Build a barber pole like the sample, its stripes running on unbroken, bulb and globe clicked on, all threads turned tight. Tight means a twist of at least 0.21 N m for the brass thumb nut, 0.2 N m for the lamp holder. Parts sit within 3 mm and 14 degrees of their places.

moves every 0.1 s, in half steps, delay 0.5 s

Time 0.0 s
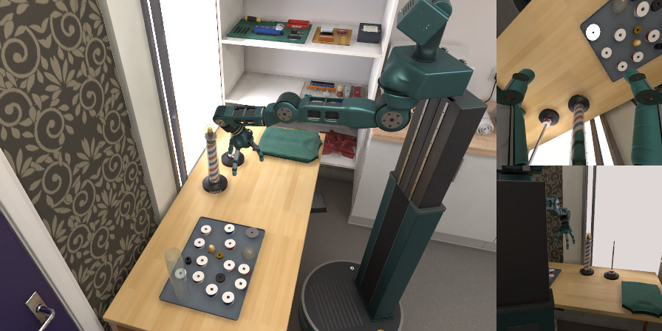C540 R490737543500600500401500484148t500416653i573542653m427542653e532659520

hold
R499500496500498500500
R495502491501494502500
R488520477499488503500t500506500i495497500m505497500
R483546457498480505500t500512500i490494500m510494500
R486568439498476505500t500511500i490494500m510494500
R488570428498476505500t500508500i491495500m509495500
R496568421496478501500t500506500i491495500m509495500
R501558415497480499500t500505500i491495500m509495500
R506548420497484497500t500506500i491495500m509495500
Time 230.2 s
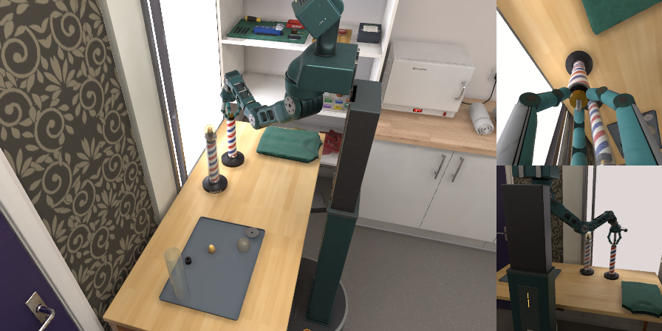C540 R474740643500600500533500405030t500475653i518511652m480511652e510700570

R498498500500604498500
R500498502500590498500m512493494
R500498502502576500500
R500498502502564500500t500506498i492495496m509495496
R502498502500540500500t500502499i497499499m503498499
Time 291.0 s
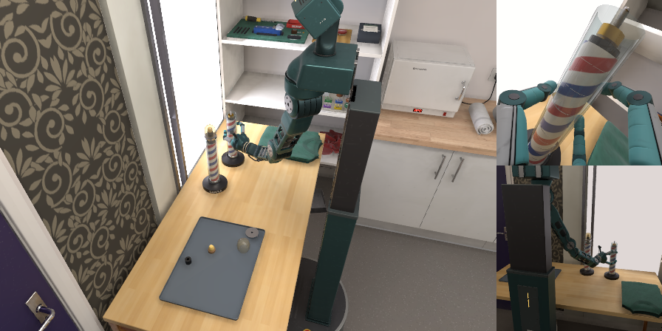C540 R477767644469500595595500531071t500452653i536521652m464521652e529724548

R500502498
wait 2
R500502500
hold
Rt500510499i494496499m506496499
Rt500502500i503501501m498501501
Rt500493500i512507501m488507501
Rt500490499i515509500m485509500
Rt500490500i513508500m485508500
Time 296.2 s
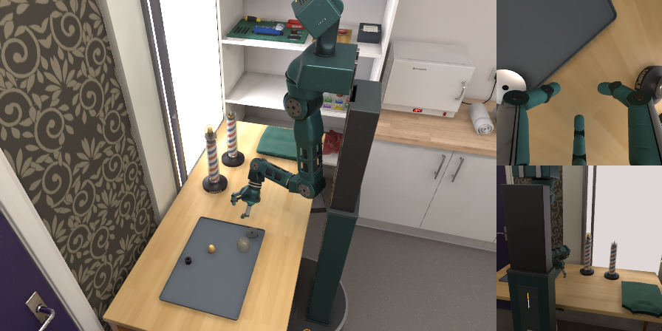C540 R490800531468594513488483598068t500458652i536521652m464521652e557732500

R508516480496494494500
hold
hold
R500500500498500500500
hold
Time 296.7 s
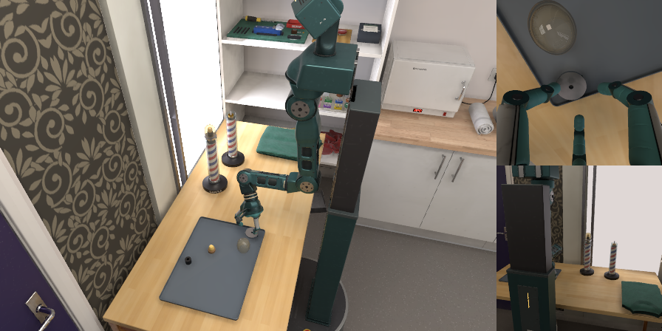C540 R499804510497600502458497591068t500458652i536521652m464521652e555733508

hold
R498500500
hold
hold
hold
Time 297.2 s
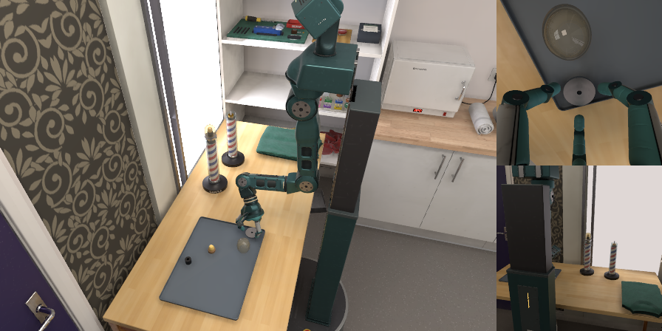C540 R500806508500600500455500589068t500458652i536521652m464521652e555733508

R498508498
R496514498500498500500
R496516498
R498514500t500502500i498499500m502499500
Rt500505500i496498500m504498500
R502502500
Rt500504500i496498500m504498500
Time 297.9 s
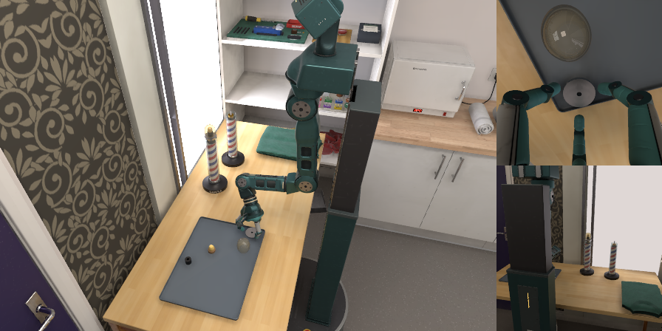C540 R500807508500600500455500589068t500458652i536521652m464521652e554733508

Rt500502500
Rt500505499i493496499m507496499
Rt500501500i499500500m501500500
R498500496t500504499i495497499m505497499
R496500492t500499501i502501501m498501501
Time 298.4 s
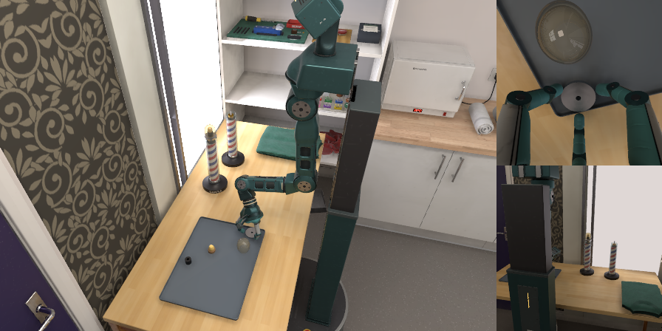C540 R500809508500600500454500589060t500462652i533519652m467519652e553733509

R496500490
R496500488
R494502484
R494502484
R494500484m499500500
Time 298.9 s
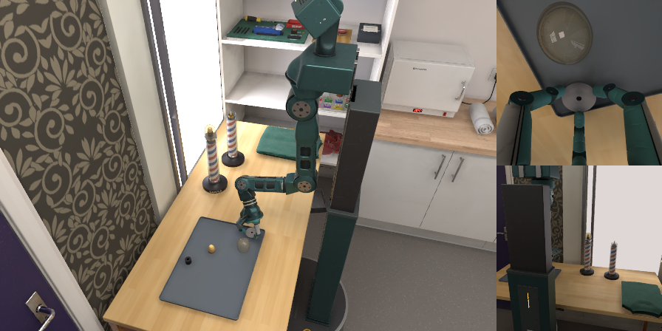C540 R499809507500600500454500589049t500467652i528516652m472516652e553733509

R494500486
R494500488
R496502492
R498502494
Rt500497500i503501500m499501500
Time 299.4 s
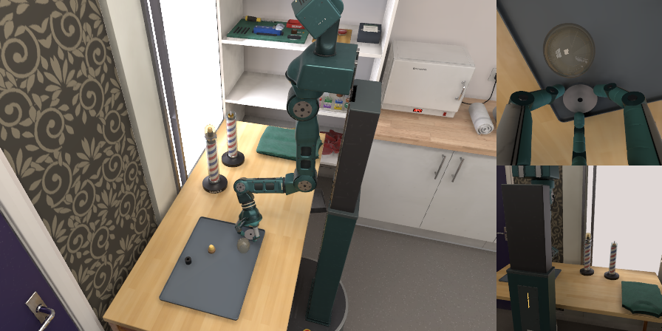C540 R498809503500600500454500589054t500465653i530517653m469518653e553733510

Rt500493500i506504500m494503500
R500500500m494504500
R502498504
R502496506m499501500
R502496506
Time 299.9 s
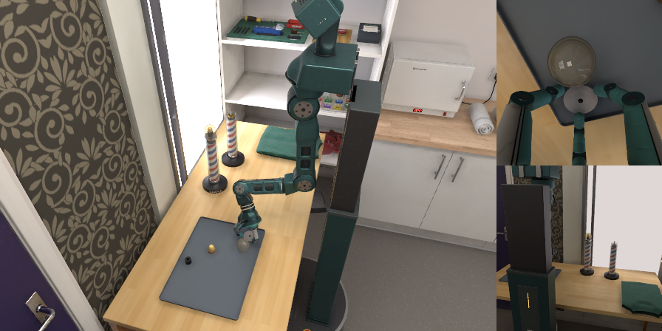C540 R497809501500600500454500589055t500465653i530518653m468518653e552733510

R502498506
R502498504
hold
hold
hold
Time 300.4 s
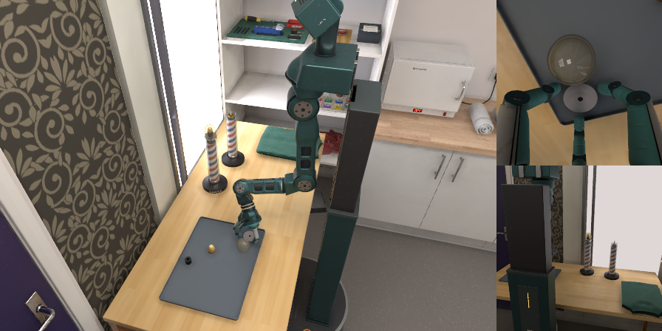C540 R497809502500600500454500589068t500458653i536521653m462522652e552733510

R498506502
R498512504502502500500
R498514502
R500512500t500503500i497498500m502499500
Rt500509500i492496500m507496500
R500502500t500512500i490494500m510494500
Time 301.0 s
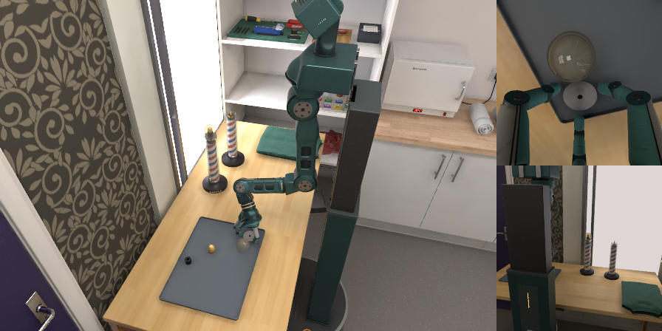C540 R498809502500600500454500589068t500458653i536521653m463522652e553733510

Rt500502499i498499499m502499499
Rt500504498i493496498m506497498
Rt500509497i488493496m511494497
Rt500511497i486492495m513492496
hold
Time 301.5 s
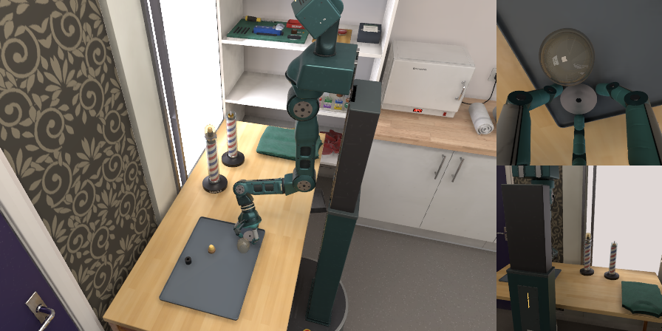C540 R497811503500600501455499589058t500464653i532518653m467519653e552733510

Ri486492495
R500496500
R500484500
R498470506500502500500
R494462528500514500500
R490460552500528498500
R490466568502536498500
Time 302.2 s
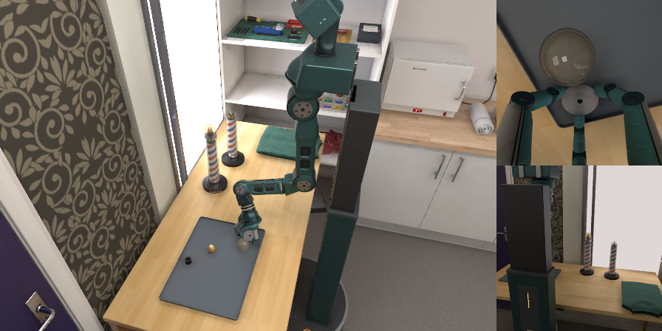C540 R498812503500600501455499589051t500467652i529517652m470517652e552733510

R488472572502540498500
R487476574502540500500
R488476574502540500500
R490476574504540502500
R490474574504538502500
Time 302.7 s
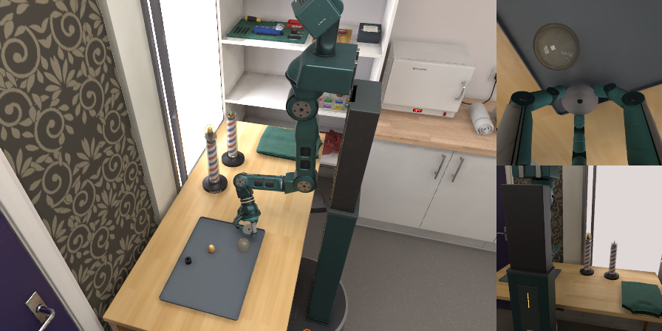C540 R496804508501600500464500593051t500467652i529517652m470517652e552733509

R491474576502538502500
R491472578502540504500
R491470580504540504500
R493468584504538504500
R495466588502538504500
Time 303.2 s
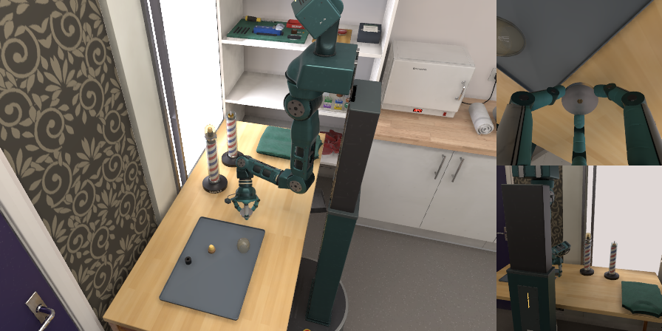C540 R493797528501600501501499600051t500467652i529517652m470517652e548733508

R495464590502540504500
R497460592502540502500
R499454596502538502500
R499448598502538502500
R499446598500536502500
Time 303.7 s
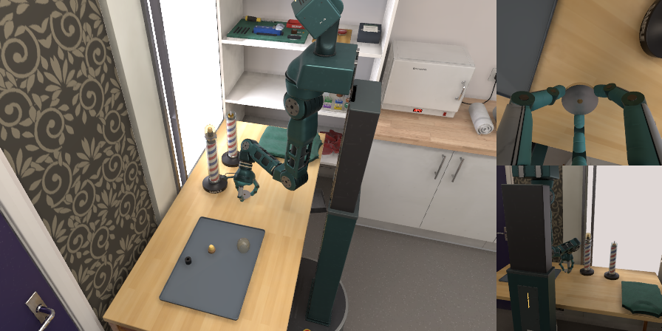C540 R491790549498600503536498593051t500467652i529517652m470517652e541733513

R497442596498534502500
R495436594498532500500
R491432592498530500500
R489428588496528500500
R485424584496526498500i487491495
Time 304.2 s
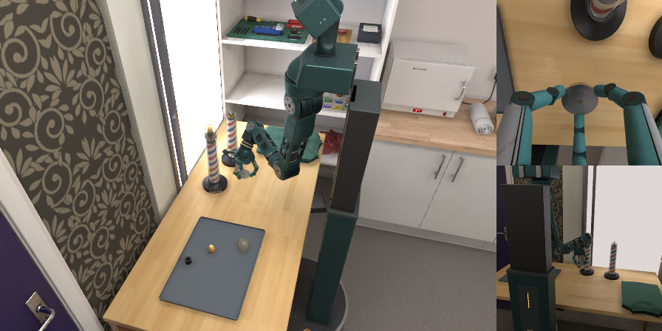C540 R491778574497600505567499574051t500467652i529517652m470517652e535732527

R481420580496526498500i487491495
R477418576496526498500i487491495
R476416574496524500500i487491495
R474418572496524500500i487491495
R470420574496524500500i487491495
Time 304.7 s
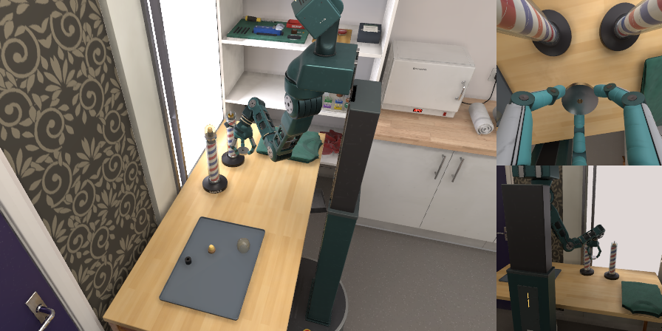C540 R489761599497600502585501552051t500467652i529517652m470517652e529724548

R470430574500524498500i487491495
R474442572502524498500i487491495
R480464560504518500500i487491495
R488482544504512500500i487491495
R494500528504508500500i487491495
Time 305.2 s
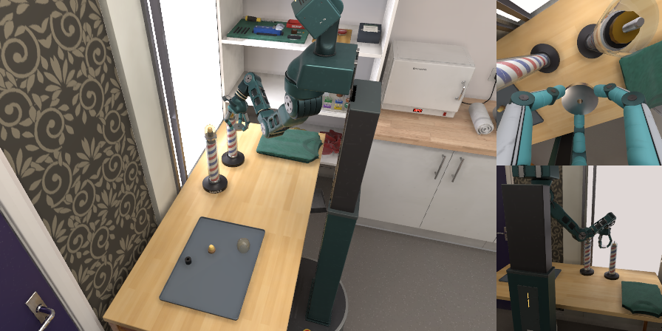C540 R483740619499600498595502531051t500467652i529517652m470517652e522708569

R498508520504506500500i487491495
R498508510i487491495
Ri487491495
Ri487491495
Ri487490495
